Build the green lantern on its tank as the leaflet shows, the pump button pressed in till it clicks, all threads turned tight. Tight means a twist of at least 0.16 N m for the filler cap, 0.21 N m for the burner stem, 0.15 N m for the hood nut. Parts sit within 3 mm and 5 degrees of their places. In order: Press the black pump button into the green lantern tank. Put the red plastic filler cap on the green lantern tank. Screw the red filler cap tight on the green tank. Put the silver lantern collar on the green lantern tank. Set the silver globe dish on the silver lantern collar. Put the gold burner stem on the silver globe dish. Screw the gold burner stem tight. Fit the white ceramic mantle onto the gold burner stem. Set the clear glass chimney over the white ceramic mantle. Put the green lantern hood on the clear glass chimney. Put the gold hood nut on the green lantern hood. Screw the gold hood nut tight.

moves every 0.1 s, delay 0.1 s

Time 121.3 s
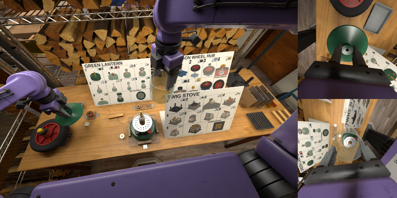C557 R512581323501600500553500415072e587517287 L400627314500600500474501597034e367566237

R451517467
R464519476
R477523484
R489534492
R496546497
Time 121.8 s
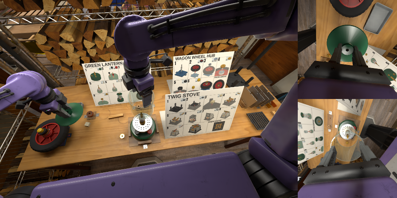C557 R493589310501600500553500415072e572514290 L400627314500600500474501597034e367566237

R500557500
R501561501e487517522
R500554500500500501500
R500542500
R501524499
